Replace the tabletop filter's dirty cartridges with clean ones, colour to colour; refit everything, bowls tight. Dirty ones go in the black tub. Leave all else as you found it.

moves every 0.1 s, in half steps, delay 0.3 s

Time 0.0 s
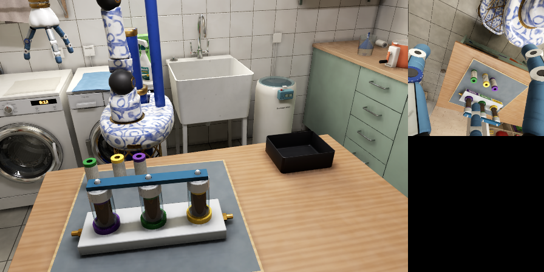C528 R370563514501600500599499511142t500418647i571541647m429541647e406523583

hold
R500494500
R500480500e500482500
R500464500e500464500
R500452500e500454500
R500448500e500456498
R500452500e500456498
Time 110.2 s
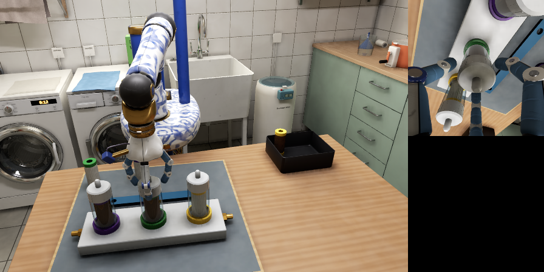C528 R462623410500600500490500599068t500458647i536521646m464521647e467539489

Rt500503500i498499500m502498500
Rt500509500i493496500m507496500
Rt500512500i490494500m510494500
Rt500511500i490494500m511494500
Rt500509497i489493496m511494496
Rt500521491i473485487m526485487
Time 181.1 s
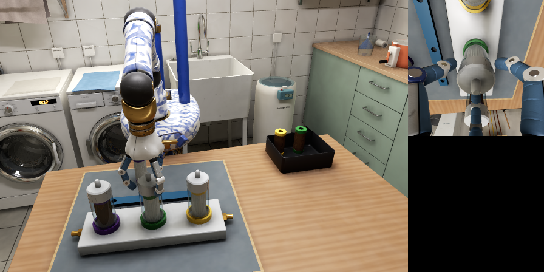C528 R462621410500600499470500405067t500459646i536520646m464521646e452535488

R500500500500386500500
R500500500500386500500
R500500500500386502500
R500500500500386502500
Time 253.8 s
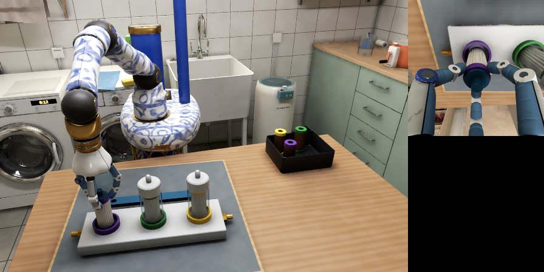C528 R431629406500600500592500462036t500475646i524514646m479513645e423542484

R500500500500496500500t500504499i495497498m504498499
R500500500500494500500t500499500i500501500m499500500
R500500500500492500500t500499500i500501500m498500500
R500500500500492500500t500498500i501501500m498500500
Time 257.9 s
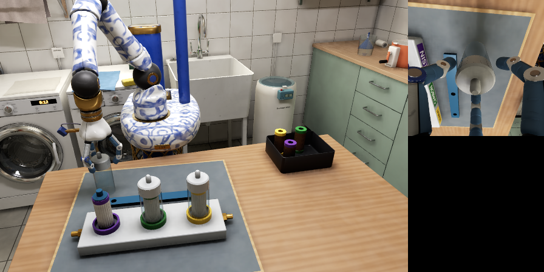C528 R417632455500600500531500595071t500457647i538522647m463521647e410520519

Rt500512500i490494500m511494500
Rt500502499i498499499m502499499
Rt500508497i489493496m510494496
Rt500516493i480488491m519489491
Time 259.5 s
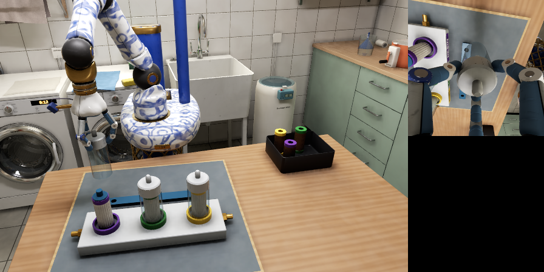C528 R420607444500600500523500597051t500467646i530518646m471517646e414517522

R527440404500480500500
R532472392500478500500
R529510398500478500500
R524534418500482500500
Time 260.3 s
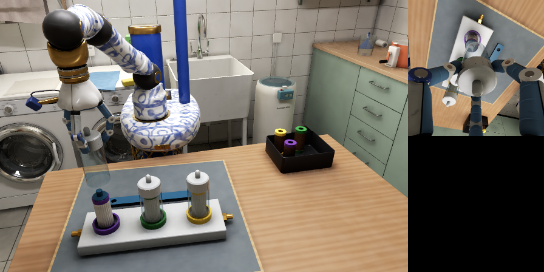C528 R431591408501600501495499600051t500467646i530518646m471517646e419538489

R500502500
hold
hold
R500508498
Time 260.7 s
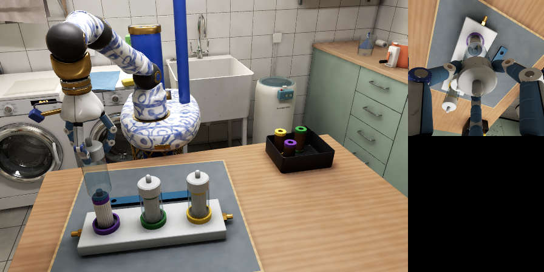C528 R432595406500600500494500600051t500467646i530518646m471517646e419540487

R500516498i477484489
R500520498
R500522500
R500532500
R500546500
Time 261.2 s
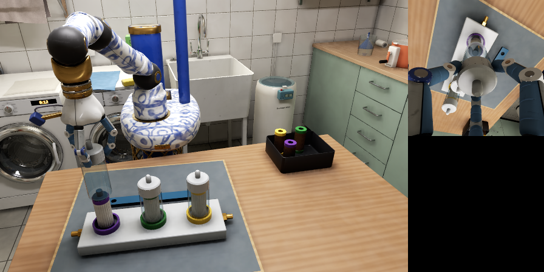C528 R431597406500600500495500600051t500467646i530517646m472517646e419540486

R500562500
R500570498e480518495
R500562498
R500544500
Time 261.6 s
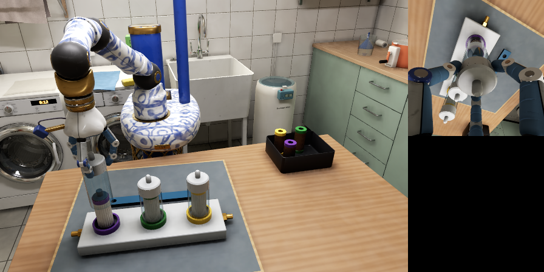C528 R431606406500600500495500600051t500467646i530517646m472517646e417541486

R502522502
hold
hold
hold
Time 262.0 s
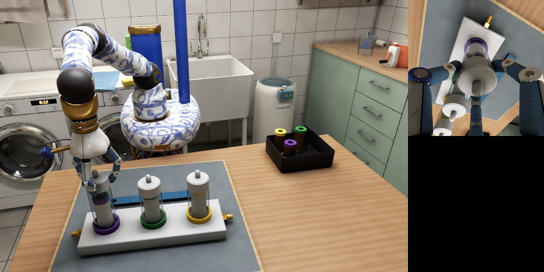C528 R432617406500600500495500600051t500467646i530517646m472517646e414544485

R498498500
R498500498
R498504500
R500506500
R500508500
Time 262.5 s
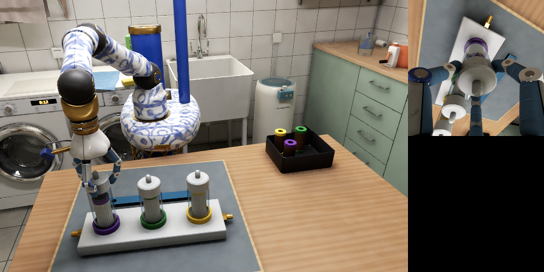C528 R431618406500600500495500600051t500467646i530517646m472517646e414545485

R500512500
R500512500
R498510500
R500506500
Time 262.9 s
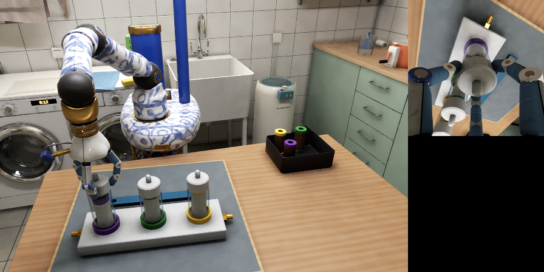C528 R431619406500600500495500600051t500467646i530517646m472517646e414545485

hold
hold
hold
R498498502500530500500
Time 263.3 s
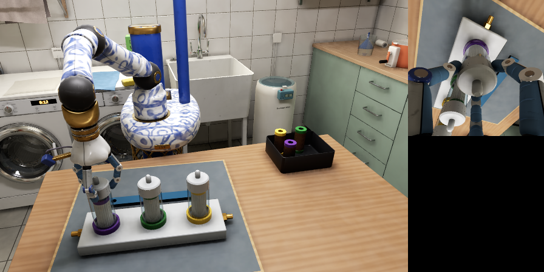C528 R432622406500600500495500600051t500467646i530517646m471516646e414546484

R500498502498564500500
R500498502498590500500
R500498502500606500500
R498498500500614500500i478485490m521488491
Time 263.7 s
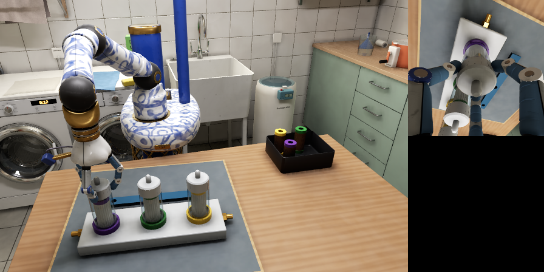C528 R432622406500600500509500600051t500467646i530517646m471516646e414546484

R498498500498616500500
R498498502498616500500
R498498502498616498500
R498498502498616498500
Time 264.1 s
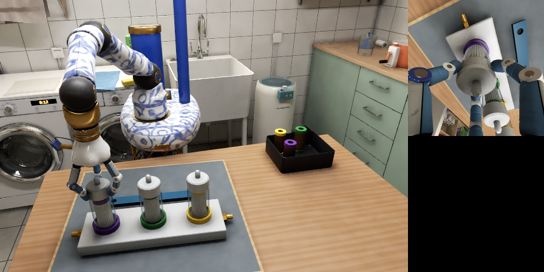C528 R431622406500600500576500565051t500467646i530517646m471516646e418543485

R498498502500616500500
R498498502500616500500
R498498502500616500500
R498498502498616500500
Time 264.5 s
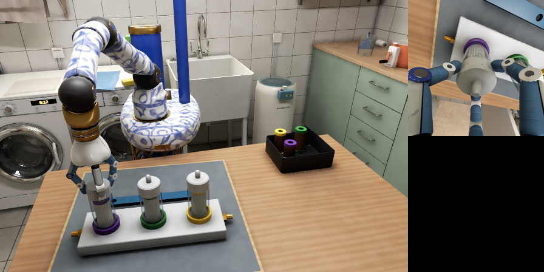C528 R431622406500600499599500487051t500467646i530517646m471516646e423540485

R498498502498616500500e516494501
R498498502498614500500
R498498502500614500500
R498498502500616500500
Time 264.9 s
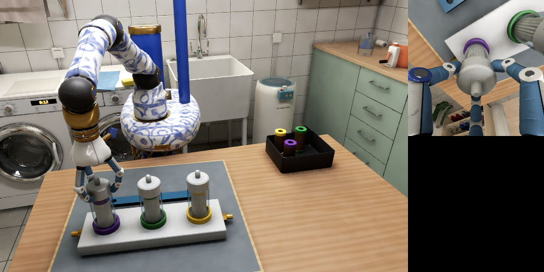C528 R431622406500600500555500417051t500467646i530517646m472517646e428539485

R500498502500616500500
R500498502498616500500
R500498502498616500500
R500498502498616500500m519486491
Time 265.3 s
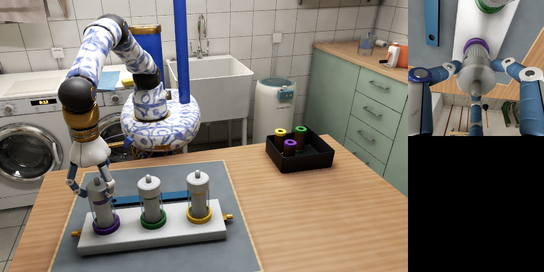C528 R431622406500600500475500403051t500467646i531516646m472517646e432538485

R500498502500614500500
R500498502500614500500
R500498500500616500500
R500498500500616500500
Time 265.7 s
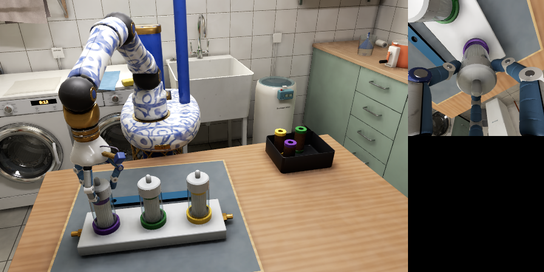C528 R431622406500600500411500455051t500467646i531516646m472516646e437538485

R500498500500616500500
R500498500498616500500
R500498500498616500500
R500498500500614500500
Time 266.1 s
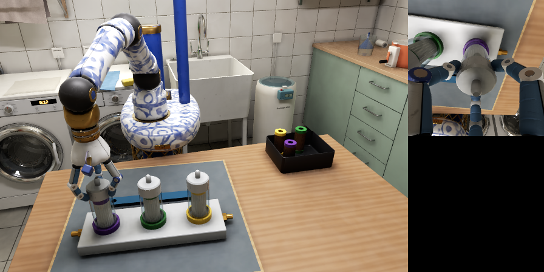C528 R431622406500600500407500536051t500466646i530516646m472516646e442538484

R498498500500612500500
R498498500500600500500
R498498500500580500500
R498498500500546500500
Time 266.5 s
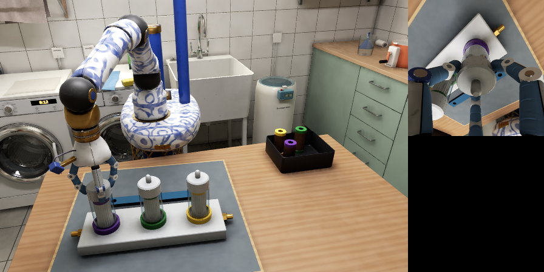C528 R431622406500600500465500594051t500466646i530516646m471515646e447539484

hold
hold
hold
R498498500500496500500t500510497i488492496m511494497
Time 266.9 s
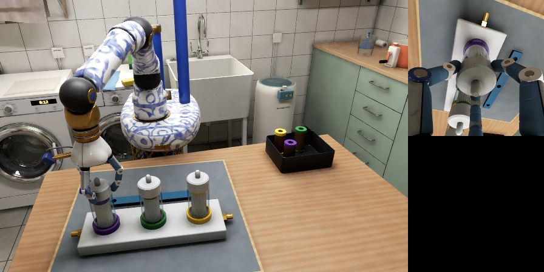C528 R431622406500600500512500599051t500466646i530517646m471515646e450540483

R498498500500494500500t500499500i499500500m501500500
R500498500500492500500i501500500m499500500
R500498500498486500500t500499500i502500500m499501500
R500498500500464500500t500498500i502500500
R498498500500438500500t500497500i502500500m499501500e480494503
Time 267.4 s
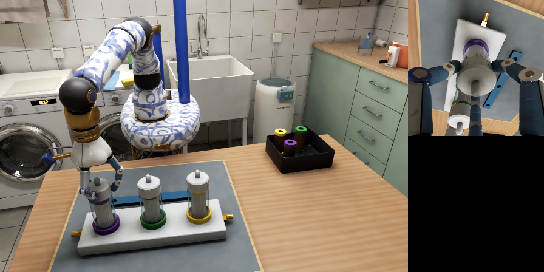C528 R430622406500600500511500599053t500465646i530518646m470516646e450541483

R498498500500412500500t500495500i504502500m496504500
R498498502500394500500m495505500
R500498502500386502500
R500496500500386502500m499501500
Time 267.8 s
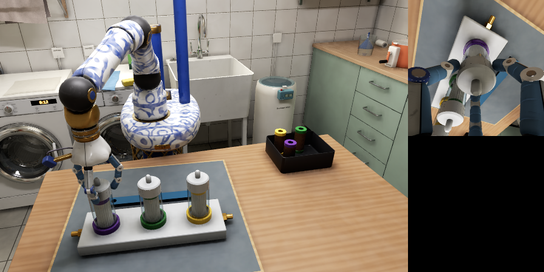C528 R430622406500600500485500599058t500463646i532518646m468517646e448540483

R500496500500386500500
R500498502502386500500
R500498502502386500500
R500498500500386500500
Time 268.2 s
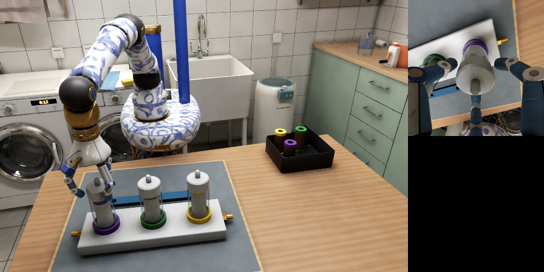C528 R430622406499600499419500558067t500459646i535520646m464521646e444538484

R500500500500386500500
R500500500500386500500
R500500500500386500500
R500500500500386500500
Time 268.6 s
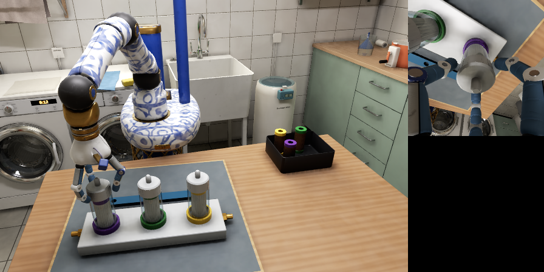C528 R430621406500600500402500479066t500459646i536520646m464521646e439538485

R502500500502386502500
R502500500502386502500e472504500
R500500500500386500500
R498500502500386500500
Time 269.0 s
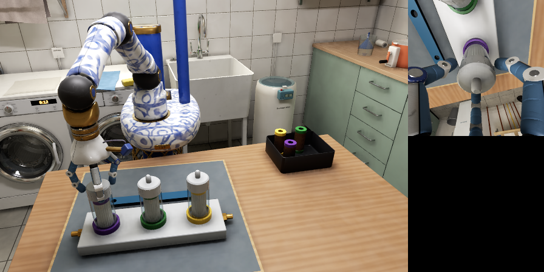C528 R431621406500600499450500413066t500459646i536520646m464521646e435538485

R500500502502386500500
R502500500502386502500
R500500500500384500500
R500498500500386500500
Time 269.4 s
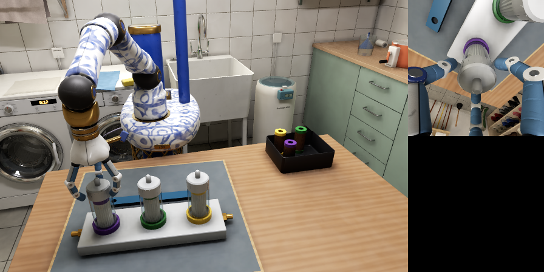C528 R431622406500600499531499405066t500459646i536520646m464521646e429538485

R500500500502386500500
R500500500502386502500
R500500500500386502500
R500500502500386500500
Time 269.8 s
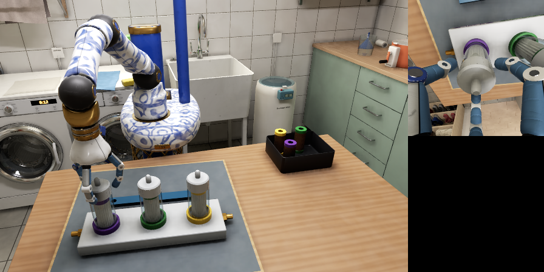C528 R431621406500600500591500460066t500459646i536520646m464521646e425539485

R500500500502386500500
R500500500502386500500e474516498
R502500500500386500500
R500500502500388500500
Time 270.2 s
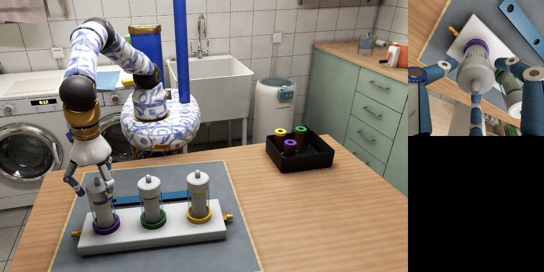C528 R431621406500600500591500541066t500459646i536520646m464521646e420541485

R500500500500402502500
R500500500500422500500
R500500500500454500500
R500500500
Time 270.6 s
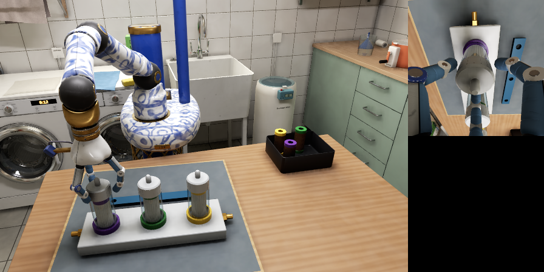C528 R431621406500600500531500595066t500459646i536520646m464521646e416544485

hold
hold
Rt500502500i498499500m502499500
Rt500508500i493497500m507496500
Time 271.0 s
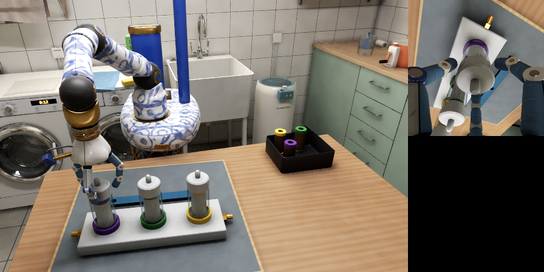C528 R431622406500600500494500600066t500459646i536520646m464521646e414545485

Rt500512500i490495500m510494500
Rt500508500i493496500m507496500
Rt500503499i496497499m504497499
Rt500510496i488492495m513493495
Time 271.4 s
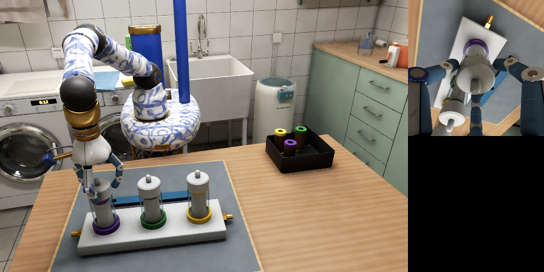C528 R432622406500600499495501600058t500464646i532518646m468519646e414545485

Rt500517493i480488491m520488491
hold
R500498502500504500500
R500498502500530500500t500516495
R500498502500560500500i481490493
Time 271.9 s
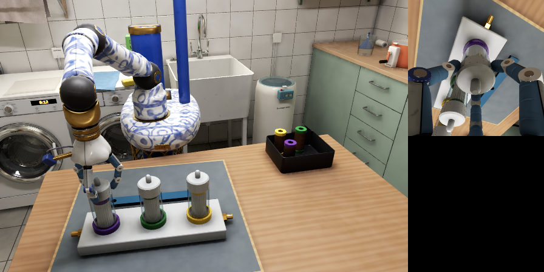C528 R432622406500600499495501600052t500466646i529517646m471517646e414545485

R500498502500588500500
R498500502500606500500
R498500502498614500500
R498500502498616500500
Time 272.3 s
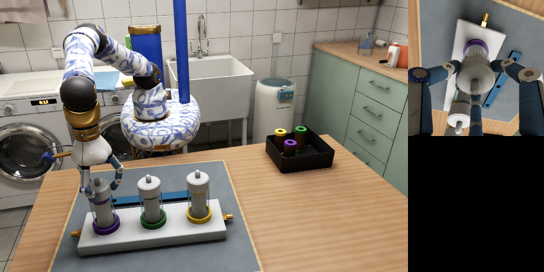C528 R432622406500600500516500599052t500466646i529516646m471516646e415544485

R498500502500616498500e516494501
R498500500500616498500
R498500502500616500500
R498498502500616500500i483488493
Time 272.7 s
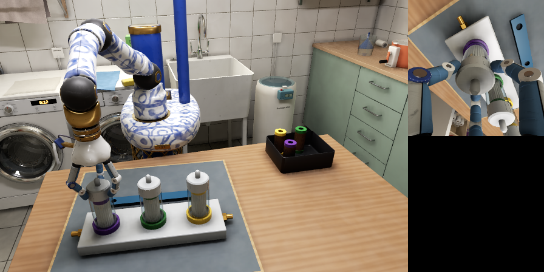C528 R431622406500600500582501557052t500466646i528517646m470516646e420542485

R498498502498616500500
R498498502498616500500
R498498502500616500500
R498498502500616500500
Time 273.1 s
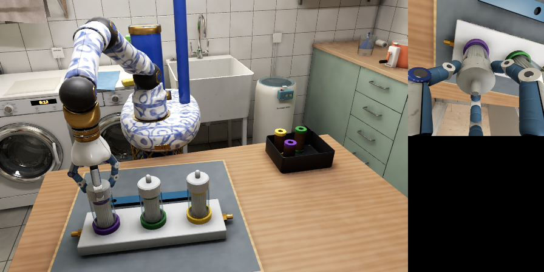C528 R431622406500600500597500477052t500466646i528517646m470517646e424540485

R498498502498616500500
R498498502498616500500
R498498502500616500500
R498498502500616500500t500514495i481488492
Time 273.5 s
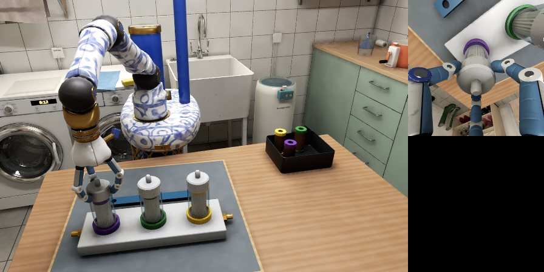C528 R431622406500600501547501412052t500467646i529517646m471518646e429539485

R498498502500616500500
R500498502498616500500
R500498502498616500500e516496501
R500498502500616500500
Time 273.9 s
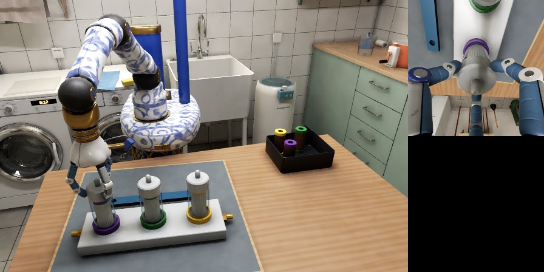C528 R431622406500600500465501406052t500467646i530517646m471518646e434538485

R498498502500616500500
R500498502500616500500
R500498502500616500500
R500498500500614500500i480490492m517488492
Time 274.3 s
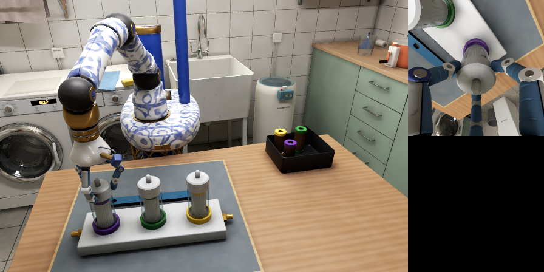C528 R431622406501600500407501464052t500466646i530516646m472517646e437538485

R500498500500614500500
R498498502500616500500
R498498502500616500500
R498498500500612500500
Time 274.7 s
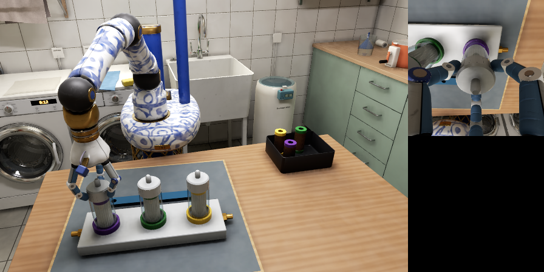C528 R430622406501600500411501546052t500466646i530516646m471517646e442538484

R498498500500600500500
R498498500500580500500
R500498500500546500500
hold
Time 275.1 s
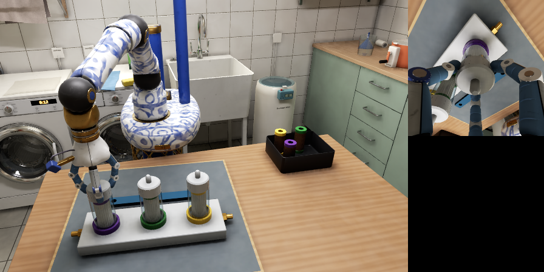C528 R430623406500600499474501597052t500466646i529517645m470516646e447539484

hold
hold
R498498500500498500500t500508498i491494497m510494497
R498498500500494500500t500499500i500499500m501500500
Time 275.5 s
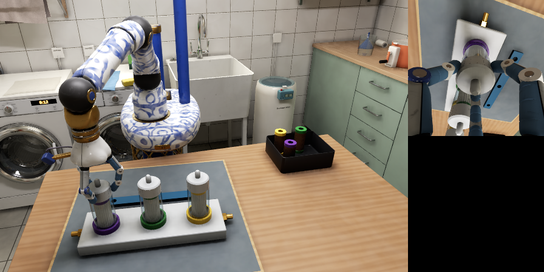C528 R430623406500600499512501599052t500466646i529517645m470516646e450540483

R500498500500492500500i501500500m499500500
R500498500500488500500t500499500i501500500m499501500
R500500500500466500500t500498500i502501500m499501500
R500500502500438500500t500497500i502501500m499501500
